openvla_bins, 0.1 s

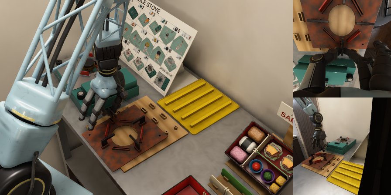R -132 44 1251, -2 74 67, -80 40 -46, 0, tips 0 -13 175, 30 99 175, 0 10 178, -30 101 174. Camera 969, 1 -74 -68

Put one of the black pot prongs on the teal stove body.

128 127 127 128 128 128 0 128 128 128 128 126 129 128 128 128 128 126 129
